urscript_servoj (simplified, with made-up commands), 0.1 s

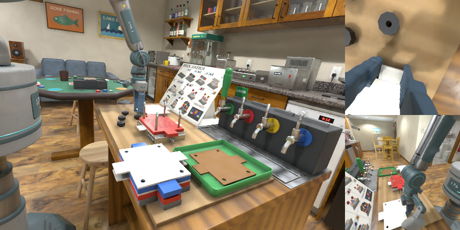R joints 0 53 102 0 25 4, 575 4 25, 0 0 -100, 7 100 0, 39. Torso joints 258. Camera 228 -828 295, 53 79 -30, 84 -53 10
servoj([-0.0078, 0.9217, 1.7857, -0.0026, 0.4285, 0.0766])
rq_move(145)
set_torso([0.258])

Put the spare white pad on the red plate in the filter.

servoj([-0.0067, 0.9027, 1.7930, -0.0030, 0.4408, 0.0760])
rq_move(156)
